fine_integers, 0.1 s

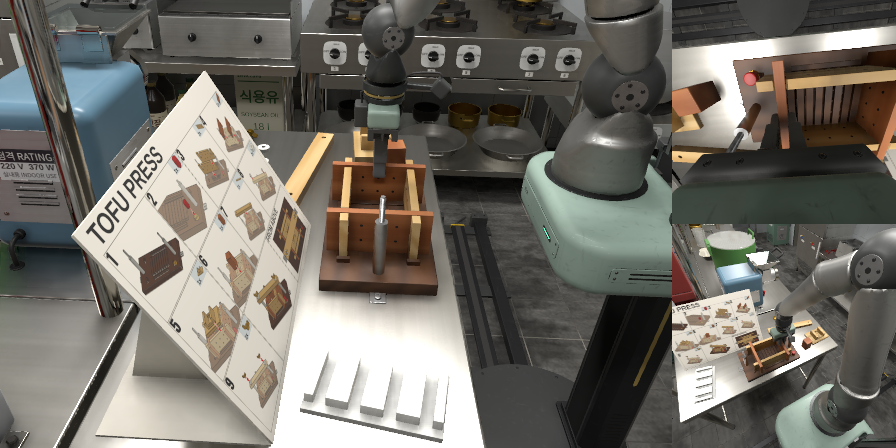R 410 25 89, 0 0 -100, 0 100 0, 11. Camera 443 861 522, 4 -83 -55, -100 -5 1
41003,2538,8920,29,31389,-35,1093

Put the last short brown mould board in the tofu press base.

40986,2536,8560,20,31373,-36,0
